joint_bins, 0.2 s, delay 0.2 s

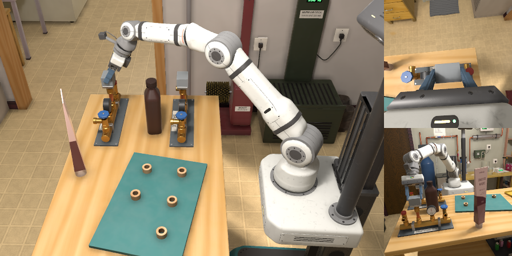R joints 29 45 56 19 54 -38, 769 -323 199, 51 2 -86, 3 -100 0, 57. Torso joints 551. Base. Camera 371 989 1035, 4 -77 -64, -100 -6 0

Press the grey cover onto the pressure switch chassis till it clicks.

128 127 130 128 126 128 170 128 128 128 128
